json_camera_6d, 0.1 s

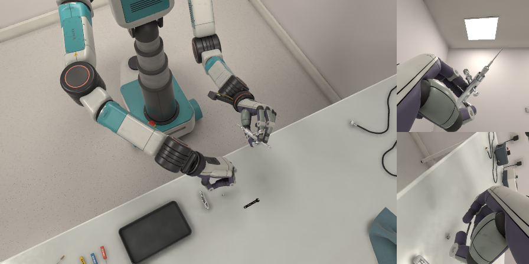R 68 156 1036, 22 78 58, 89 -40 20, 2, tips 17 33 104, 19 64 104, 6 36 86, -8 31 78, -18 32 70. L 154 20 943, 1 94 -35, -55 30 78, 21, tips 15 -29 122, 23 -65 122, 6 -66 123, -8 -29 64, -17 -31 56. Camera 1928, -1 -46 -89
{"right": {"position": [0.068, 0.156, 1.036], "rotation": [-0.396, -0.475, 0.786, 0.892, -0.404, 0.205], "gripper": 0.002, "thumb": [0.017, 0.033, 0.104], "index": [0.019, 0.064, 0.104], "middle": [0.006, 0.036, 0.086], "ring": [-0.008, 0.031, 0.078], "little": [-0.018, 0.032, 0.070]}, "left": {"position": [0.154, 0.020, 0.943], "rotation": [-0.832, -0.190, -0.521, -0.554, 0.296, 0.778], "gripper": 0.021, "thumb": [0.015, -0.029, 0.122], "index": [0.023, -0.065, 0.122], "middle": [0.006, -0.066, 0.123], "ring": [-0.008, -0.029, 0.064], "little": [-0.017, -0.031, 0.056]}}

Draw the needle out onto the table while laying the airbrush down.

{"right": {"position": [0.067, 0.153, 1.033], "rotation": [-0.401, -0.445, 0.801, 0.881, -0.427, 0.204], "gripper": 0.002, "thumb": [0.017, 0.033, 0.104], "index": [0.018, 0.064, 0.104], "middle": [0.006, 0.036, 0.086], "ring": [-0.009, 0.031, 0.078], "little": [-0.018, 0.032, 0.071]}, "left": {"position": [0.154, 0.020, 0.943], "rotation": [-0.832, -0.190, -0.521, -0.554, 0.297, 0.777], "gripper": 0.006, "thumb": [0.018, -0.052, 0.113], "index": [0.023, -0.056, 0.120], "middle": [0.006, -0.055, 0.119], "ring": [-0.008, -0.029, 0.063], "little": [-0.016, -0.031, 0.057]}}
